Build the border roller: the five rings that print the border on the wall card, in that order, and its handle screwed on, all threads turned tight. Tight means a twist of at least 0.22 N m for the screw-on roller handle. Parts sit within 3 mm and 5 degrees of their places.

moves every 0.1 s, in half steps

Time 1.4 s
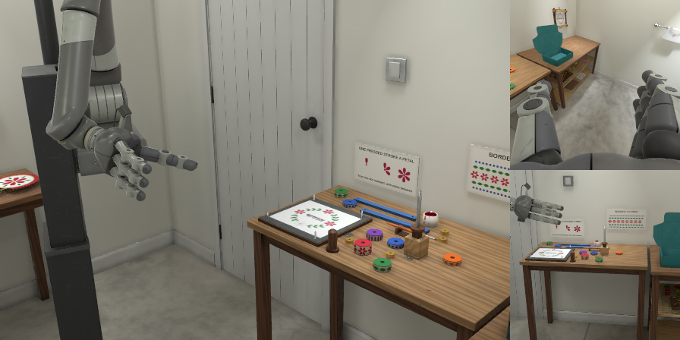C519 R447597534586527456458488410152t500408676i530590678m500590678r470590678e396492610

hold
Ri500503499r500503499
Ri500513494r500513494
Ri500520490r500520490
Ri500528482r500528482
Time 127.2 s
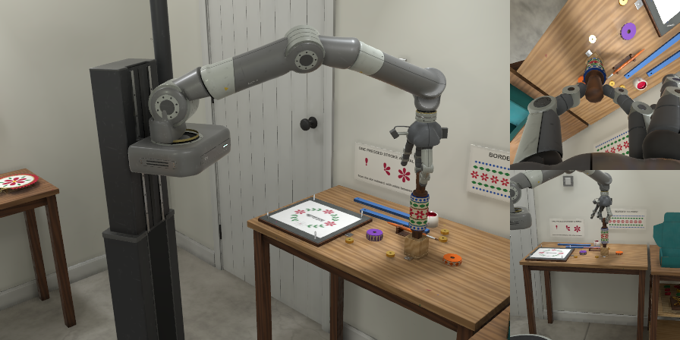C519 R619646649500600500515500599025t500474675i530616665m500522677r470615664e528545627

R500498500500604500500i500492505r500492505
R499498497500602500500i500492505r500492505
R499498497500600500500i500492505r500492505
R500498500500600500500i500492505r500492505
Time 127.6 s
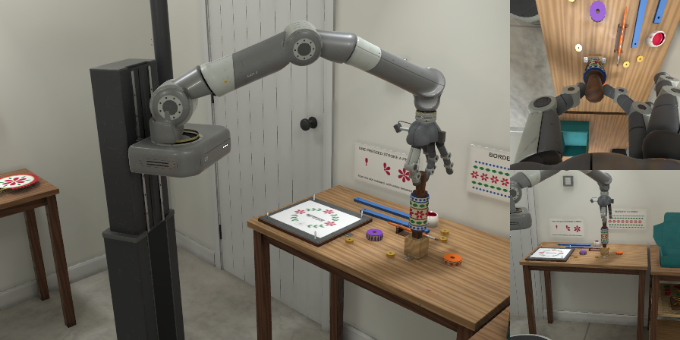C519 R619646648500600500581500559025t500474675i530606671m500522677r470606671e527543634

R500498500500602500500i500493504r500492504
R500498500500602500500
R498498499500602500500
R498498499500602500500i500498500r500496502
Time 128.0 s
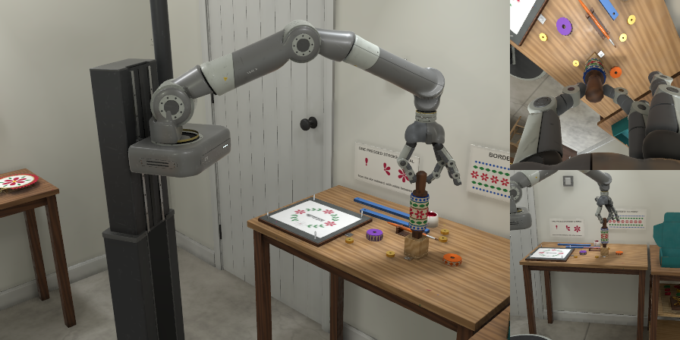C519 R619646648500600500600500493025t500474675i530600675m500522677r470598675e527542639

R500498500500600500500
R500498500500602500500i500498501
R499498502500602500500i500497501
R500498500500602500500
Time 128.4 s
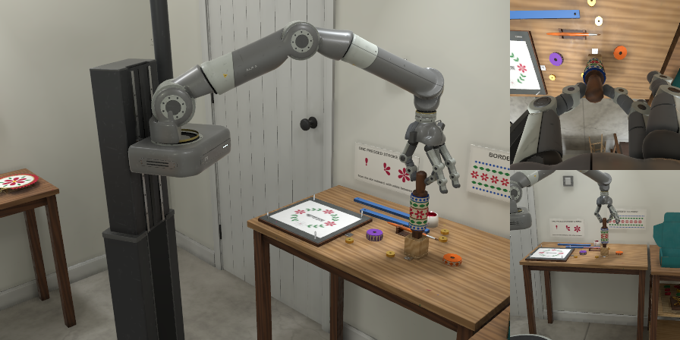C519 R619646648500600500557500418025t500474675i530597675m500522677r470595676e526542644

R500498500500602500500
R500498500500602500500
R500498500500604500500
R499498502500606500500
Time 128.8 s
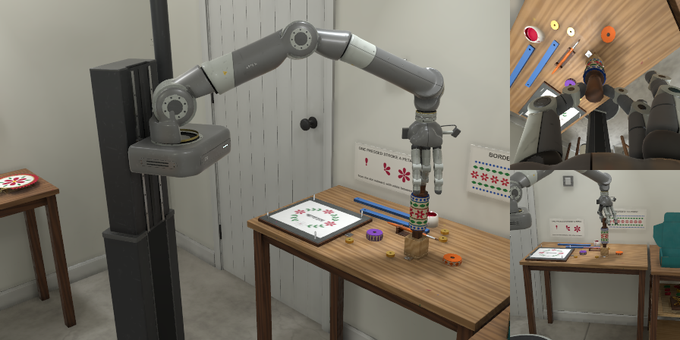C519 R619646648500600500481500402025t500474675i530594676m500522677r470595677e526543649

R500498500500606500500
R500498500500606500500
R500498500500608500500
R498498499500598500500
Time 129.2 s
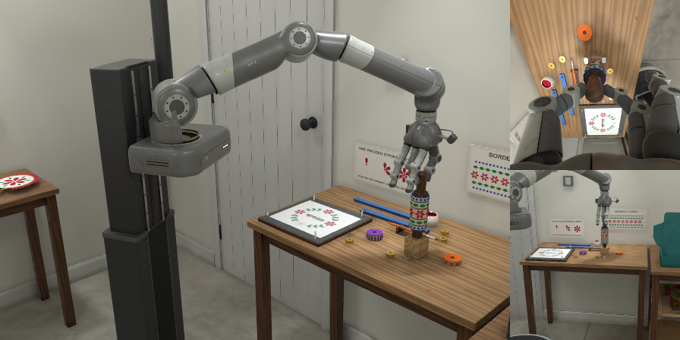C519 R619646648500600500414500448025t500474675i530594676m500522677r470595677e526545655

R498498499500584500500
R500498500500556500500
R500498500500524500500
hold
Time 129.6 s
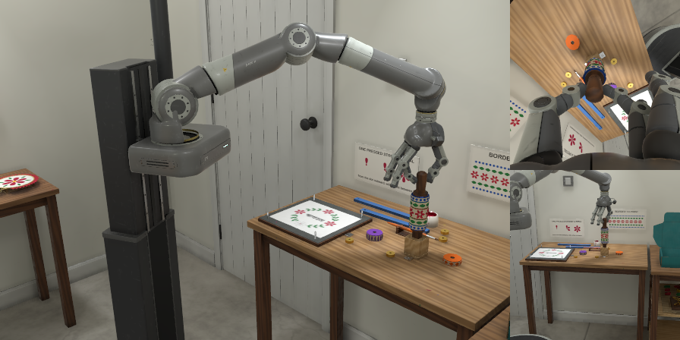C519 R619646649499600500401499489025t500474675i530594676m500522677r470595677e526546658

hold
Rt500516495m500476491
R501498498498498499500t500505499m500493498
Rt500499500m500501500
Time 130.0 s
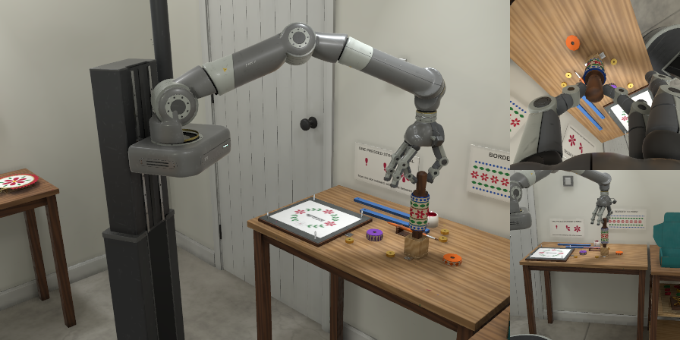C519 R619646648500600500401500489026t500473675i530594676m500523678r470595677e526546658

R500500500501492498500t500498500m500502500
R498500499501466498500t500497500m500502500
R498500499500436500500
R500500500500414500500
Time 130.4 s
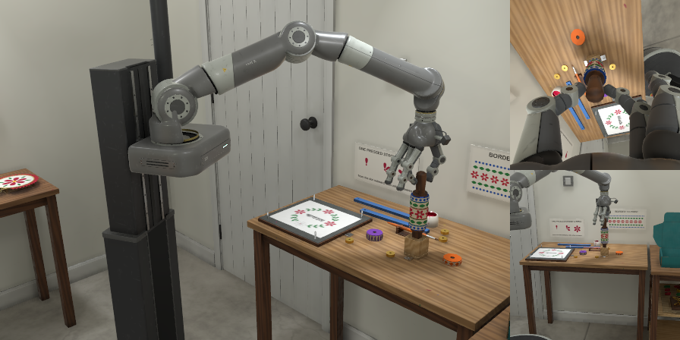C519 R619646648500600500407500463032t500471675i530594676m500526678r470595677e526545656

R500500500500400500500t500500499
R500500500500394500500
R500500500500392500500
R500498500502394501500
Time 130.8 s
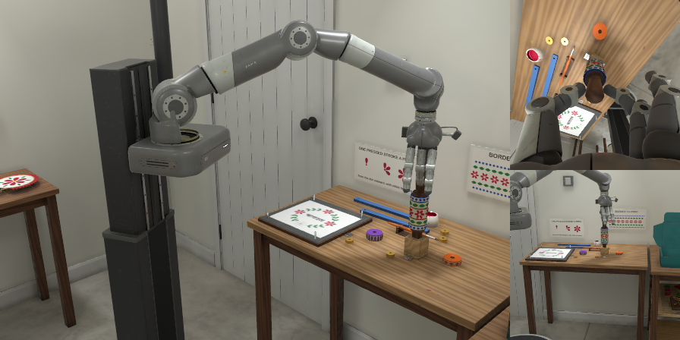C519 R619647649500600500472500404032t500471675i530594676m500526678r470595677e526543651

R500498500502394501500
R498500499500396500500
R498500499500398500500t500500501i500509496m500502500r500509496
R500500500500398500500t500499501i500514493r500515492
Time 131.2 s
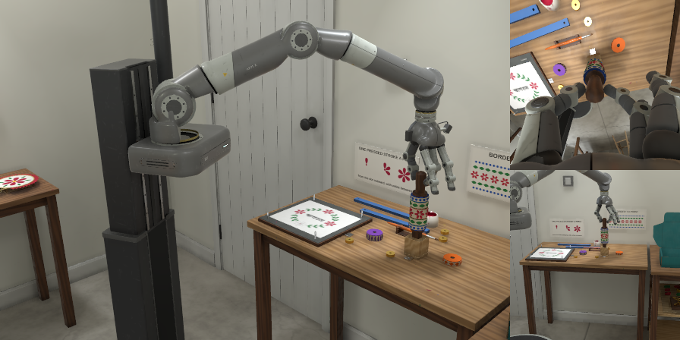C519 R619646648500600500550500413033t500471675i530599674m500527678r470599675e526542646

R501500498500398500500i500518490m500502500r500516491
R500500500500400500500i500515490r500513491
R500500500500400500500t500499500i500514490m500501500r500513491
R498500499500398500500r500510492
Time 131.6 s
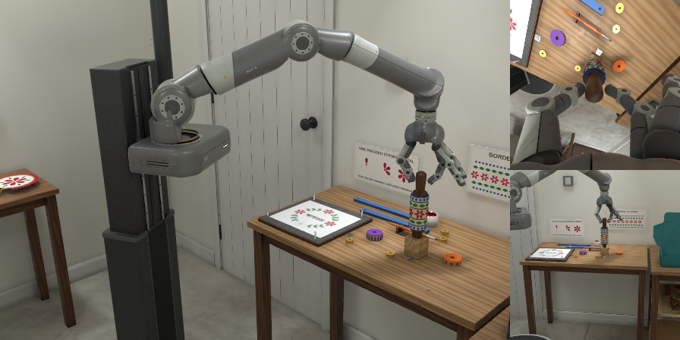C519 R619646648500600500597500474035t500470675i530618663m500528678r470617663e527542641

R498500499500398500500i500507494m500501500r500508493
R500498500500398500500i500505496r500504496
R500500500499400502500r500503497
R500500500499400502500r500503497
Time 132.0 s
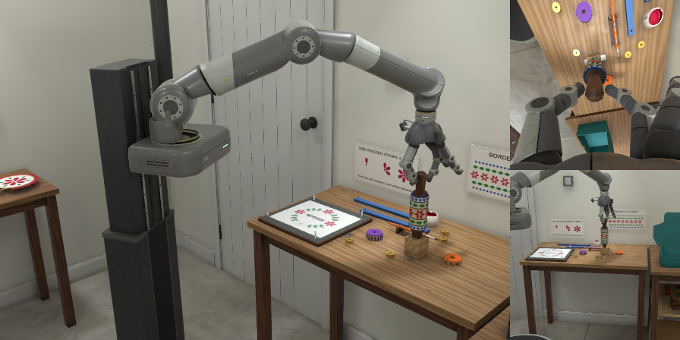C519 R619646648500600500586500551036t500469675i530624657m500529678r470617663e527542636

R500500500502398501500
R498498499500398500500
R498500499500400500500
R500500500500400500500r500506495
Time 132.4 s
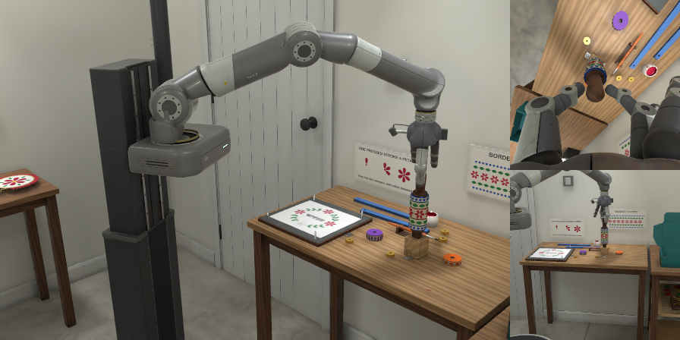C519 R619646648500600500524500597036t500469675i530624657m500529678r470615665e527543632

R502500501500402500500e503508477
R500500500500406500500
R498500499500414500500r500505496
R500500500500428500500r500505496
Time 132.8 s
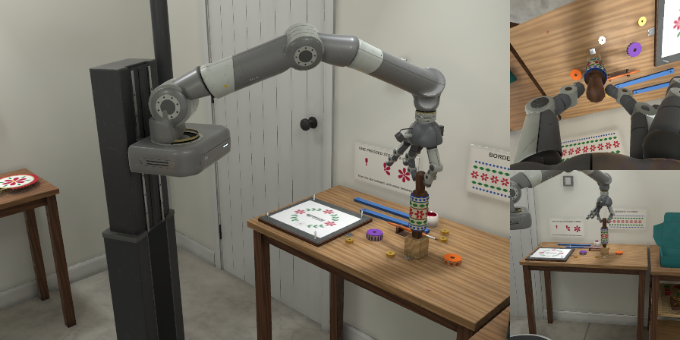C519 R619646648500600500463500593036t500469675i530624657m500529678r470618663e528544628

R500500500500460500500r500505496
R500500500r500504496
Rr500503497
hold
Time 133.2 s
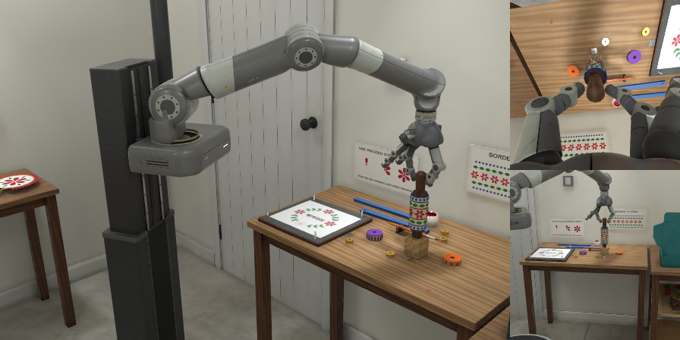C519 R619646648500600500447500585036t500469675i530624657m500529678r470624658e528545627

Rt500504500m500495500
Rt500511500m500488500
hold
R500500500500502500500t500504499i500498502m500493497r500498502
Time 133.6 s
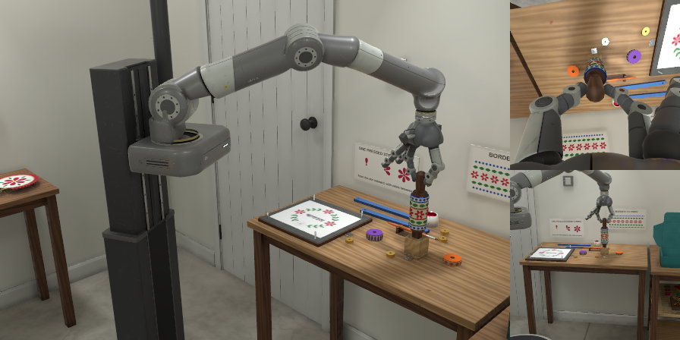C519 R619646649500600500447500585027t500474676i530624657m500525679r470624657e528545627

R500500500500510500500t500511495i500495504m500479490r500493506
R500502500500534500500t500519491i500493506m500467483
R500502500500562500500t500521491i500492506m500467484r500492506
R500502500500584500500t500523491i500492506m500465484r500492506
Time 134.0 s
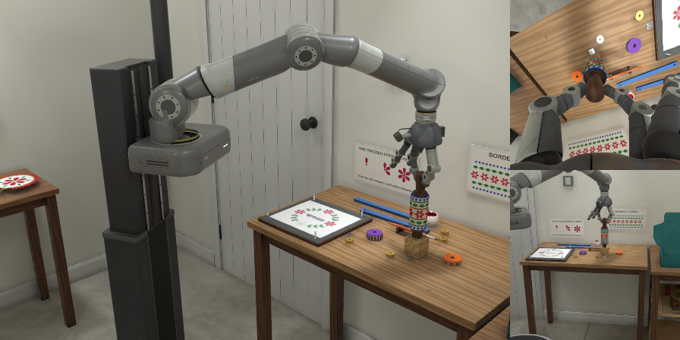C519 R619647648500600500479500598025t500475675i530617664m500523677r470616664e528545628

R498502499500596500500i500492506r500492506
R498504499500600500500i500492505r500492505
R500504500500602500500i500492505r500492505
R500504500500602500500i500492505r500492505
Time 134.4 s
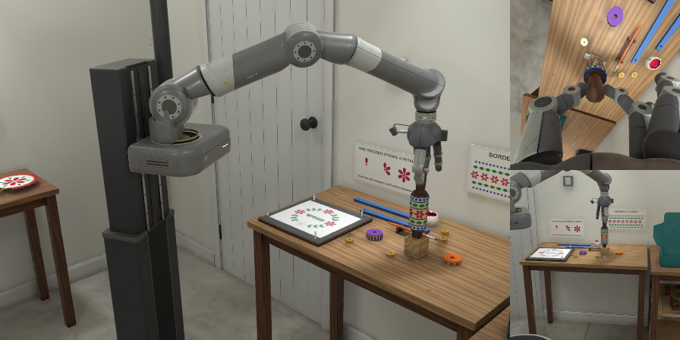C519 R619647648500600500554500584025t500475675i530607670m500523677r470607670e528543632

R500504500500600500500i500492505r500492505
R500504500500600500500i500492504r500492504
R500504500500600500500
R499504502500602500500
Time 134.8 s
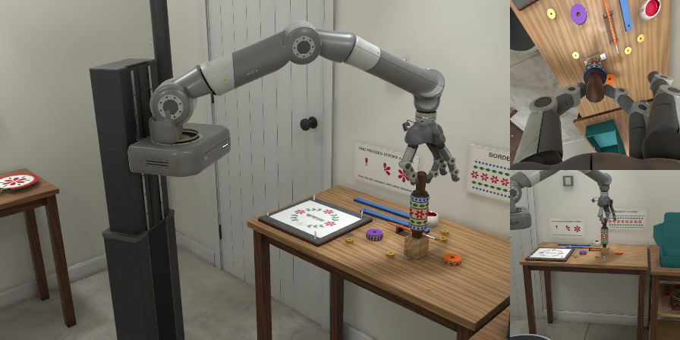C519 R619647648500600500598500521025t500475675i530598675m500523677r470598675e527543636

R499504502500602500500i500496502r500496502
R500504500500600500500
R500504500500600500500
R500504500500602500500
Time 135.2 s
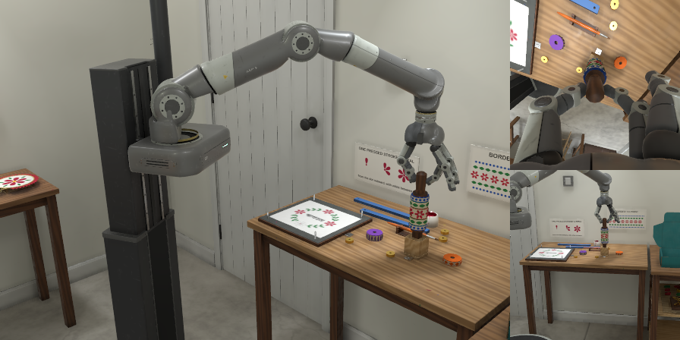C519 R619647648500600500584500446025t500475675i530595676m500523677r470595676e527542641

R500504500500602500500e500502513
R500504500500600500500
R500504500500600500500
R500504500500600500500
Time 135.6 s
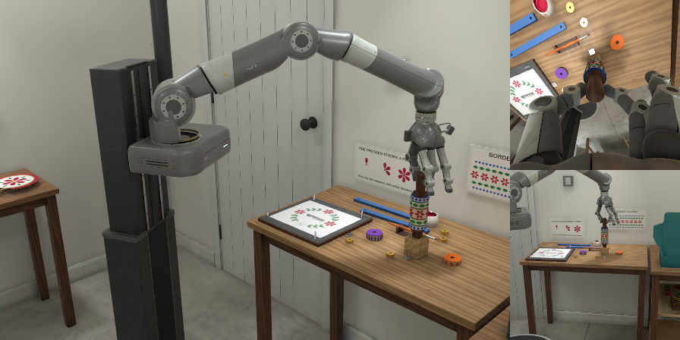C519 R619647648500600500521500402025t500475675i530595677m500523677r470595677e527542645

R500504500500602500500
R500504500500602500500
R500504500500598500500
R500504500499586502500
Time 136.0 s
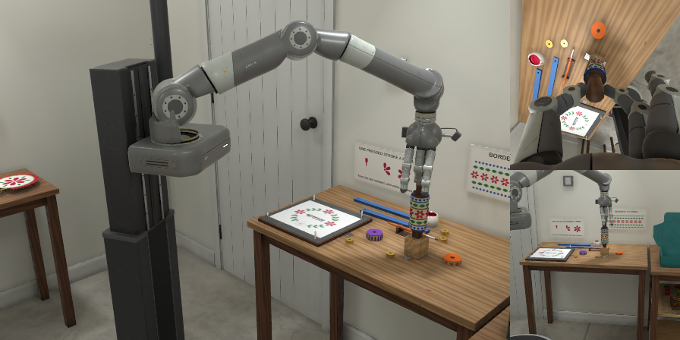C519 R619647649500600500448500415025t500475675i530595677m500523677r470595677e526543650

R500504500499572502500
R501504498500558500500
R501502498498548499500
R499502497500544500500
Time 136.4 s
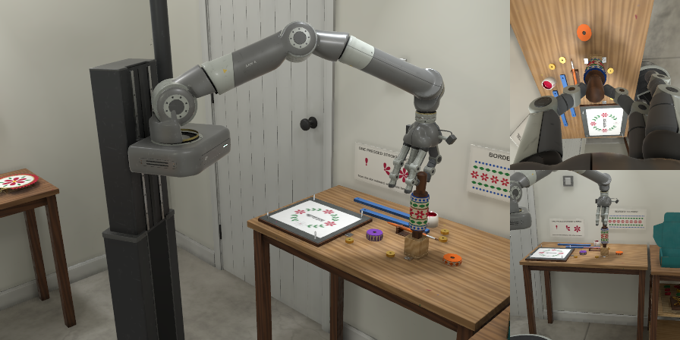C519 R619647649500600500419500441025t500475675i530595677m500523677r470595677e526544654

R500500500500542500500
R500498500500542500500
R500498500500542500500
R501498498500544500500
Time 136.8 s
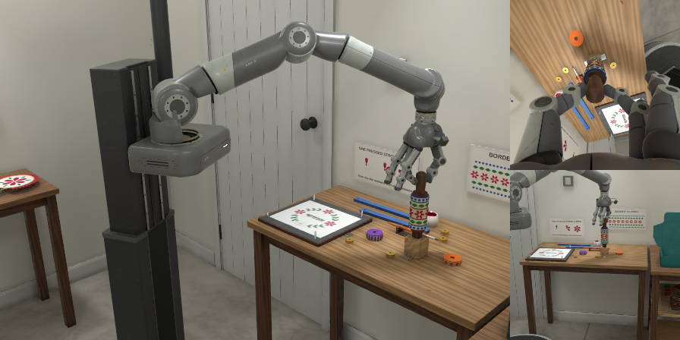C519 R619647648500600500403500475025t500475675i530595677m500523677r470595677e526545656

R500498500500540500500
R499498502500524500500
hold
R500498504
hold
Rt500516494m500475490
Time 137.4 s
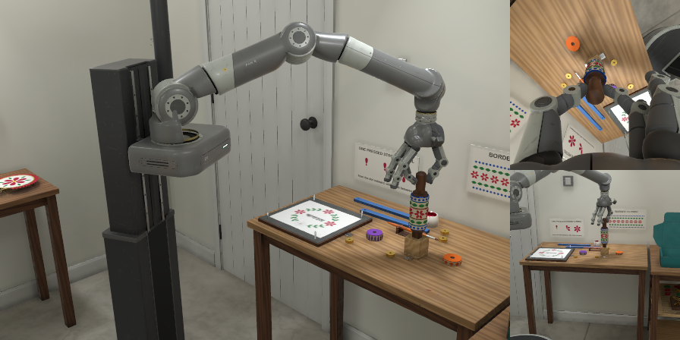C519 R619647648500600500401500489024t500475675i530595677m500523677r470595677e526546657

Rt500505499m500492498
Rt500499500m500501500
Rt500498500m500502500
Rt500497500m500503500
hold
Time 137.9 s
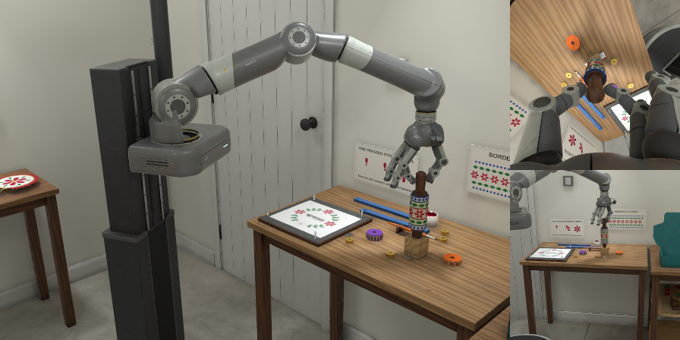C519 R619647649500600500401500489031t500472675i530595677m500527678r470595677e526546657

Rt500498500
Ri500502499r500502499
Rt500498500i500515492m500501500r500515492
Ri500522487r500520488
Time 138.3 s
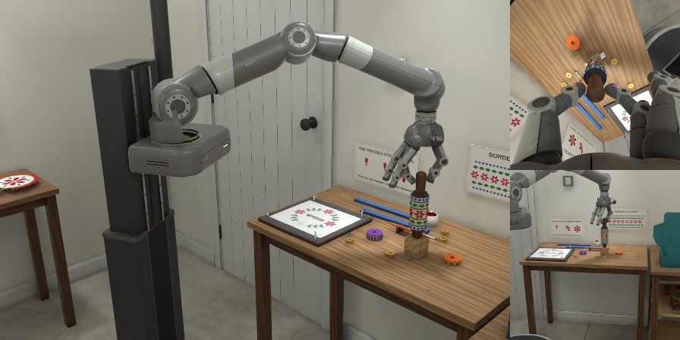C519 R619647649500600500401500489034t500471676i530602673m500528678r470602673e526545657

Rt500498500i500522486m500501500r500520487
Ri500514489m500501500r500516489
Ri500510492r500511492
Rr500507494
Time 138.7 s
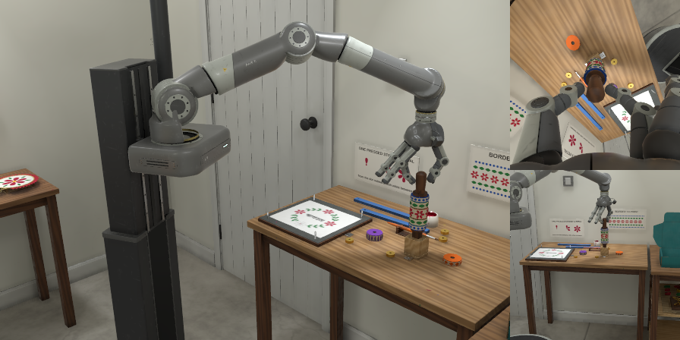C519 R619647649500600500401500489036t500469676i530622659m500529678r470622659e526545657

Rr500503497
Ri500501499r500503497
Rr500503497
Rt500504500m500495500r500504496
Rt500511500i500501499m500488500
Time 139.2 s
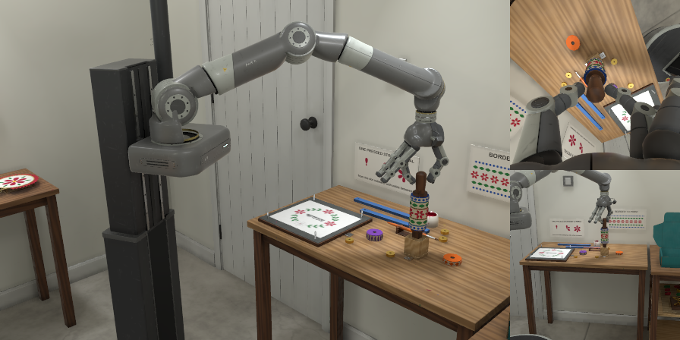C519 R619647649500600500401500489035t500469676i530624657m500528678r470620661e526545657

Rt500511500m500489500
Rt500504499i500498502m500492497r500503497
Rt500511495i500494505m500479490r500500499
Rt500519491i500493506m500466483r500497503
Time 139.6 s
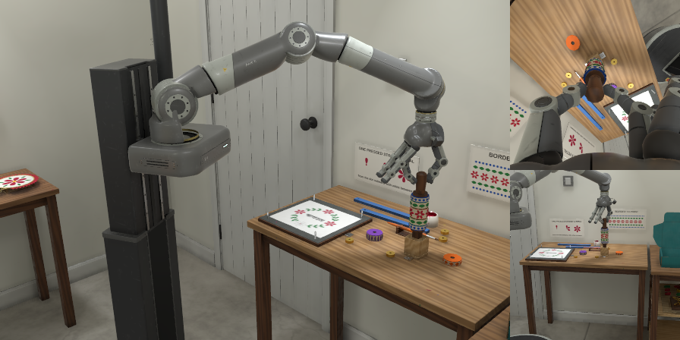C519 R619647649500600500401500489027t500474676i530623659m500524678r470618662e526546657

R500500500500502500500t500521491i500492506m500467484r500495504
R500498500500508500500t500523491i500492506m500465484r500494504
R500498500500514500500i500492506r500494504
R500498500500520500500i500492505r500494504
